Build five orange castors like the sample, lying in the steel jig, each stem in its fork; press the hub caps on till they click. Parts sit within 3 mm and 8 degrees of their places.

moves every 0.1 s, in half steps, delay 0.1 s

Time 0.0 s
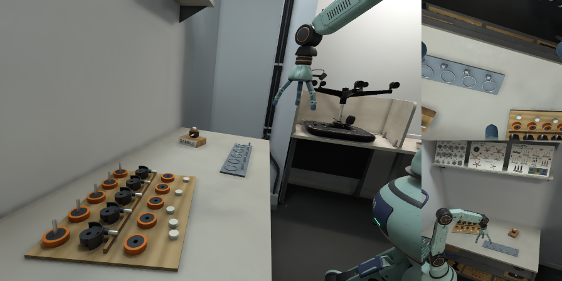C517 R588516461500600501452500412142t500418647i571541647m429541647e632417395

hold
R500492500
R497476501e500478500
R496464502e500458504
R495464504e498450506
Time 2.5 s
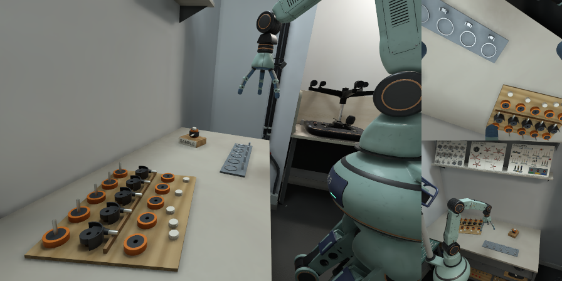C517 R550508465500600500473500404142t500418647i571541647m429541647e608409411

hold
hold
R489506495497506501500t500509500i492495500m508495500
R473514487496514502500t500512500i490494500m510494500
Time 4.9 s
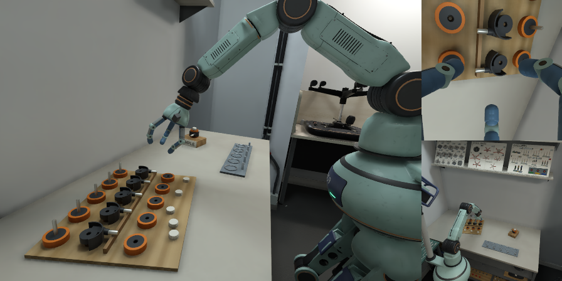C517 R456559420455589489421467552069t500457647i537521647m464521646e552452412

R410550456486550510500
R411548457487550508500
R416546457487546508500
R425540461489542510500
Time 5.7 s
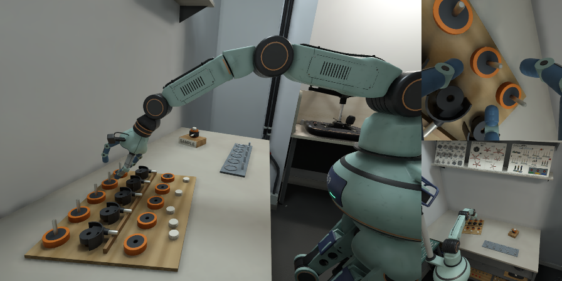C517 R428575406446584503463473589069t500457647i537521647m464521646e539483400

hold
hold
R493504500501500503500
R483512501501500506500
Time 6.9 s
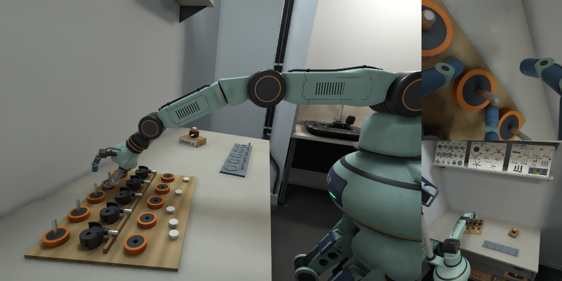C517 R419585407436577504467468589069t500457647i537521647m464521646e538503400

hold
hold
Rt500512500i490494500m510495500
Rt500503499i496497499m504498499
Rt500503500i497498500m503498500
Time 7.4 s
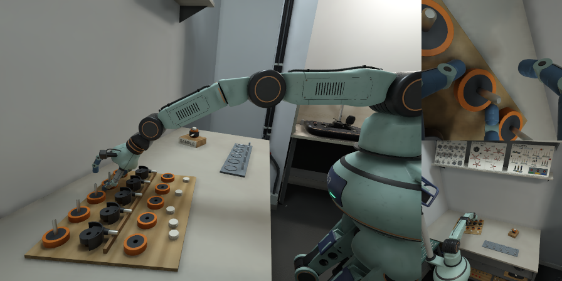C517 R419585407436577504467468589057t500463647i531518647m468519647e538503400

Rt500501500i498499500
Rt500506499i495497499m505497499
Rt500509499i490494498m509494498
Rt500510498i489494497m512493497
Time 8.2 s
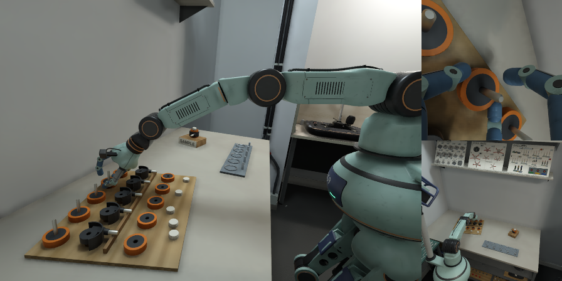C517 R419583407436577504467468589044t500466647i518510643m473520646e538500400

R526446529
R547450552500498496500
R566466571503496485500i501500500m507487496
R572484580504494479500
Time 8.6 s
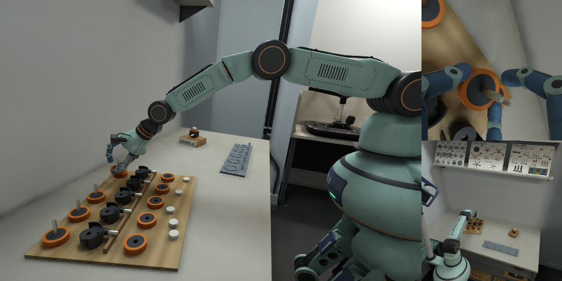C517 R428574417439579504464468588043t500466646i518510643m472520647e540480406

R574492584504494476500
R575496582502494478500
R577498583501494479500
R577500583500494481500i499500500m509487496
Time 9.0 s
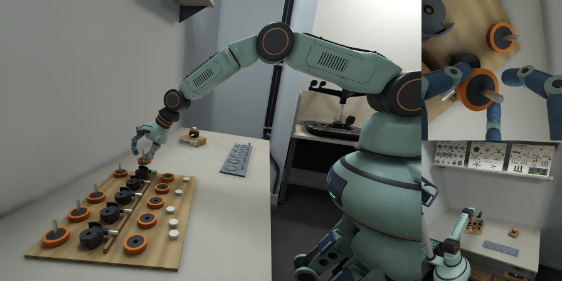C517 R445573435452588503456472585044t500466646i519510643m471520646e545469416

R574500584498494482500
R574500584496494483500
R577500583494494487500
R575500582493496488500
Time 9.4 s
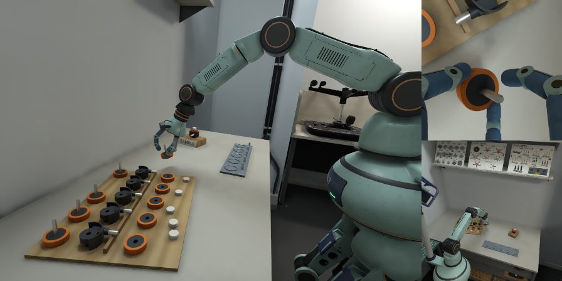C517 R460573451461592500450479584043t500466646i518510643m471520646e549465424

R575498582495496490500m508486496
R575500582494496491500
R575500582492496495500
R575500582492496497500
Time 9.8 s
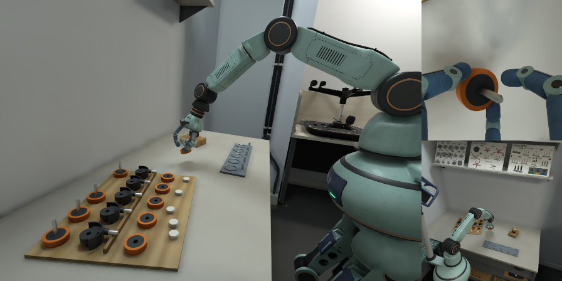C517 R479573471467594493446487583044t500466646i518510643m471519646e558461439

R577500583493498500500
R577500580493498500500
R577500580492498502500
R575502582492498505500
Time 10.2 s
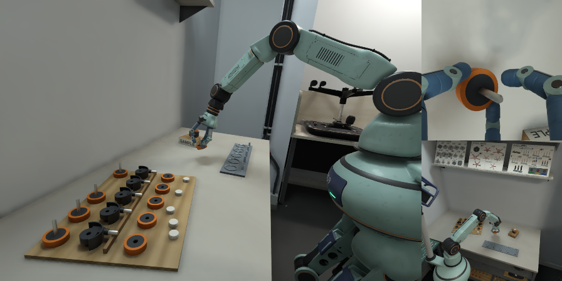C517 R496573489466593487444491582044t500466646i518510643m471519646e567460451

R575500582495498508500
R577500580496498509500
R578502582495498511500
R578502582499500513500
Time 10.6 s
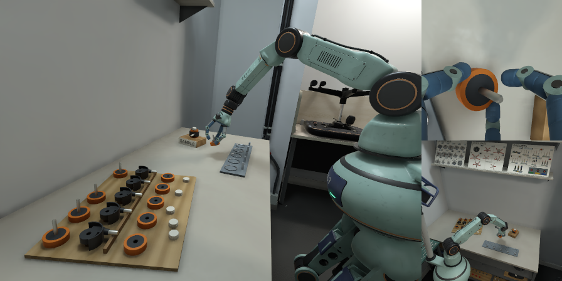C517 R513573507460590483443490582044t500466646i518510643m471519646e577463462

R575500582500500514500
R577500580502498516500
R578502582502498518500
R578502582506498520500
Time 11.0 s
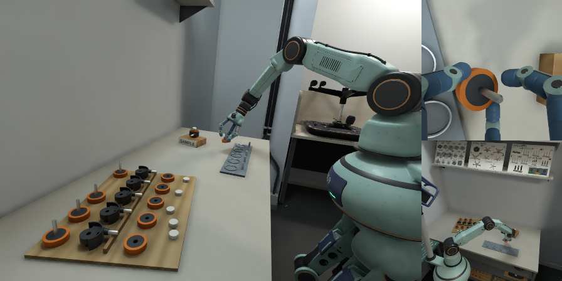C517 R530573525449584483444482581044t500466646i518510643m471519646e590467473

R577504580509498520500
R576508578510500518500
R570512572509500515500
R557516559506500509500
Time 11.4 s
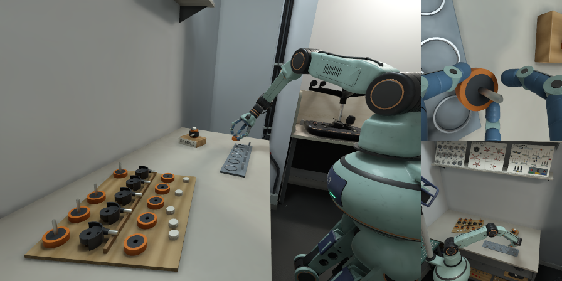C517 R546574543438578488446470579044t500466646i518510643m471519646e603476481

R534520536502500504500
R515516517502500501500
hold
hold
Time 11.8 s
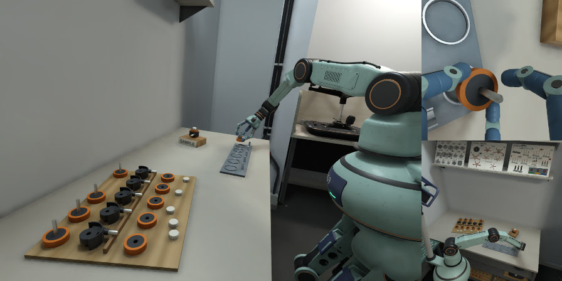C517 R551577548437577488447468578044t500466646i518510643m471519646e606482484

hold
R500512500
R503522499
R504530500498500499500
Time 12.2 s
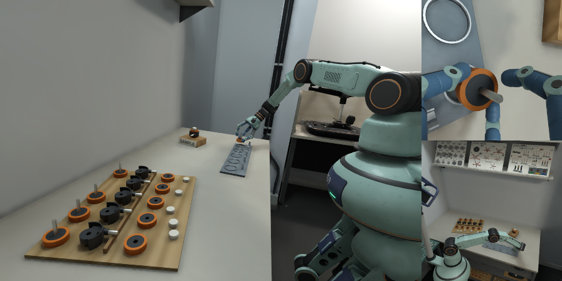C517 R552580548437577488447468578044t500466646i518510643m471519646e606484484

R506530499
R504528498
R502520501
hold
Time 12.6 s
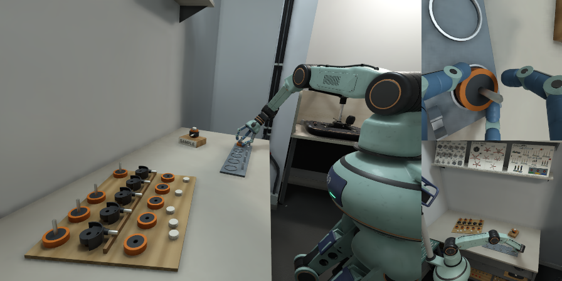C517 R552585548437577488446469578044t500466646i518510643m471519646e607489485

R500502500
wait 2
Rt500508498m506490497
R500498500t500503499m502496499
Rt500499500i501501500m499500500
Rt500497500i503502500m498501500
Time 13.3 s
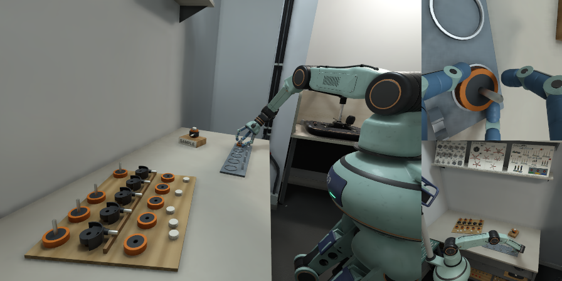C517 R552585548437577488447469578045t500465647i518510643m470519647e607489485

R500494500t500495500i505503500m496502500
R500486500t500489500i516509503m490505500
R500474500t500492500i516509503m492503500
R500468500t500496500i514508503m496501500
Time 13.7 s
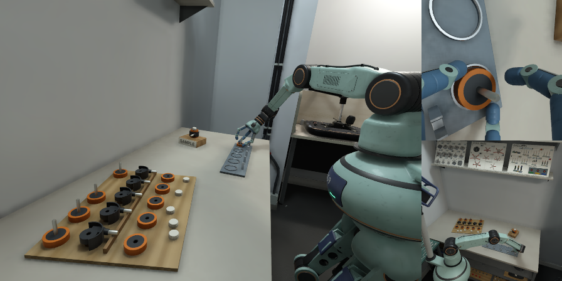C517 R552583548437577488447469578062t500457647i527516645m464522647e607486484

R500478500
R500492500t500501500
Ri502501500
hold
R498498499i499499500m501499500
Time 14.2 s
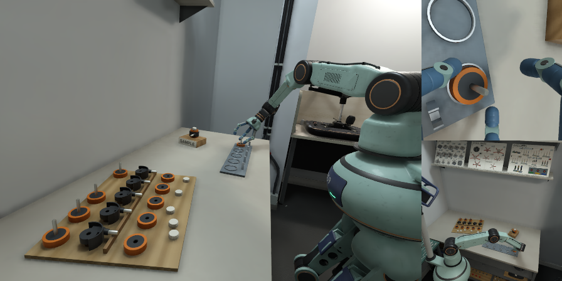C517 R552579548437577488447469578072t500456647i537522646m462523647e607484484

R498486499t500504499i494497499m505496499
R494474494t500501500i499500500m500499500
R471472472498500496500t500504499i496498499m505497499
R443476444495500492500t500499500i502501500m499501500
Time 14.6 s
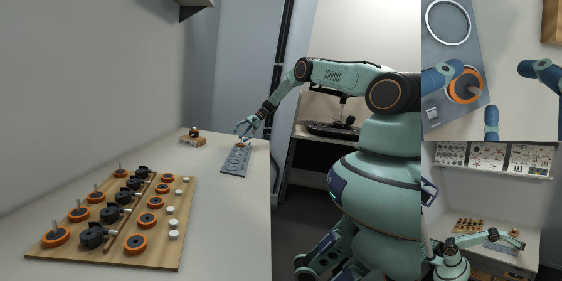C517 R550575545438577488446470579067t500458646i535520646m464520646e605478482

R426484431493502486500
R420492425489502481500i503501501
R420498422490502479500
R421498423491502480500
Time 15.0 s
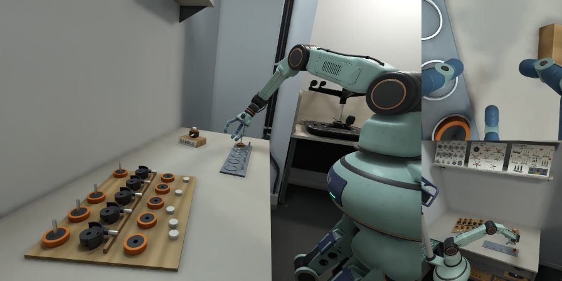C517 R533573528448584483445482581069t500457646i537521647m463521646e592469474

R420498422493502481500
R417500422496502481500
R418500423499502483500
R420500422501502484500
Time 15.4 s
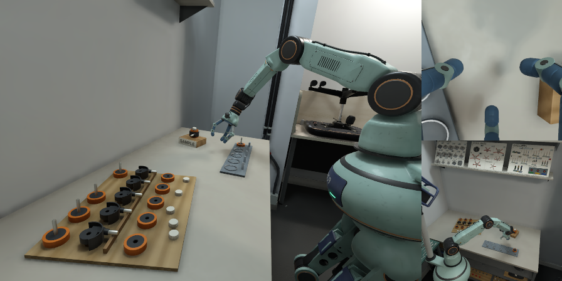C517 R515573511460590481444492583069t500457646i537521647m463521646e579465465

R420498422503504485500
R421498423505504489500
R420500422505504492500
R418500421507504493500
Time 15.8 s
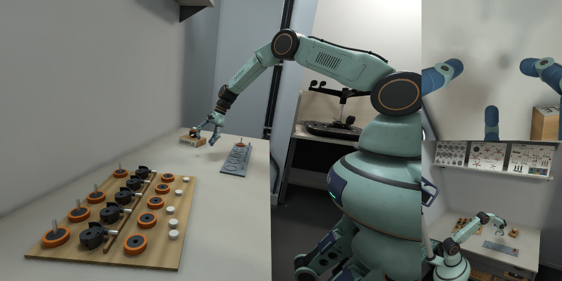C517 R498573494468594485446495584069t500457646i537521647m463521646e567464453

R420500422508504495500
R421500420508504495500
R422500421508506498500
R421502420509506501500
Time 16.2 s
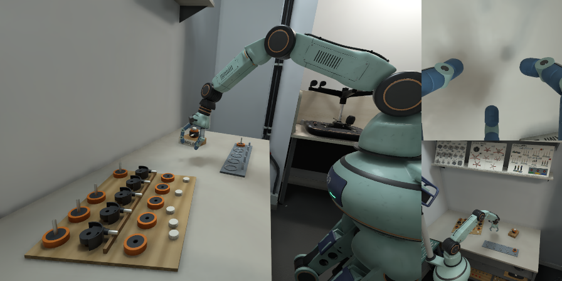C517 R480573477471595492449492586069t500457646i537521647m463521646e558465441

R421502420508506503500
R422502421508506505500
R421500420506508509500
R421500423507508512500
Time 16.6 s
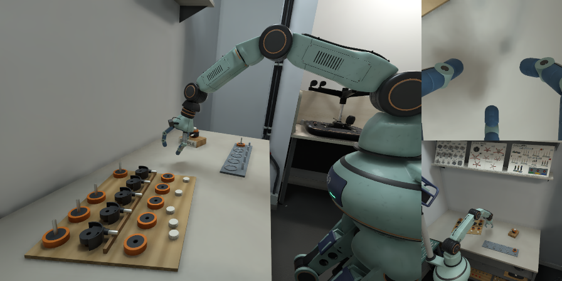C517 R462574459467595499455485588070t500457646i537521647m463521646e550469430

R423502424506508513500
R421500420505508515500
R421502420504508517500
R424502422502510518500
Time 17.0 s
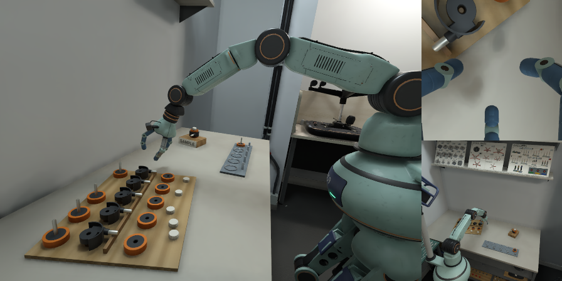C517 R444574442458591505462477590070t500457646i537521647m463521646e544475419

R428502427501510517500
R432500432500508519500
R452502450500504514500
R469500470501502510500
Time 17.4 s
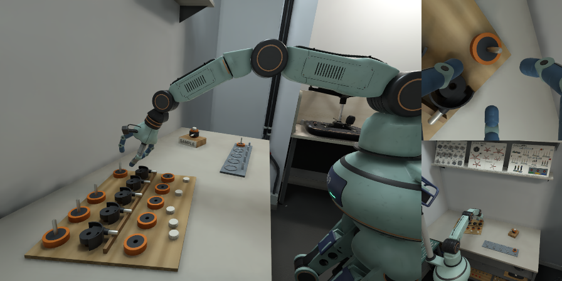C517 R430574428448585508470473592070t500457646i537521647m463521646e540484410

R486500489498502506500
hold
R500500500
hold
